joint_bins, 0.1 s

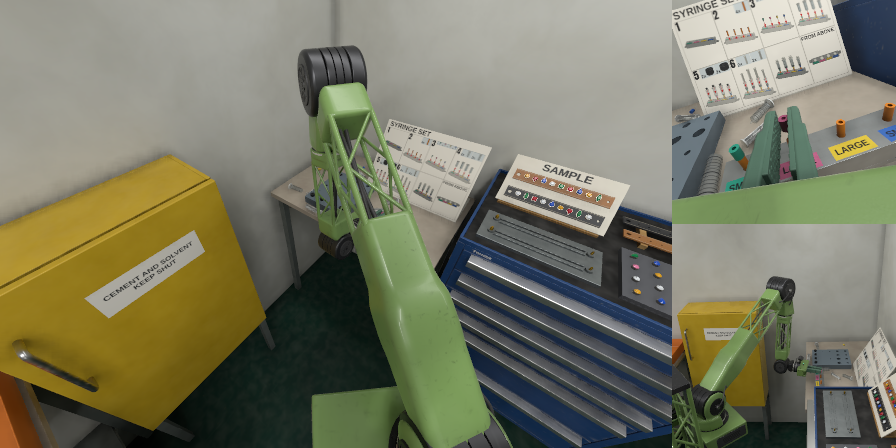R joints -14 54 136 -114 89 9, 743 -55 84, 61 -79 -8, -79 -61 -1, 10. Torso joints 616. Base. Head -5 44. Camera 21 187 741, 72 -6 -69, -9 -100 0

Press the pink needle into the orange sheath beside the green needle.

128 130 127 128 128 129 1 128 128 128 128 128 128
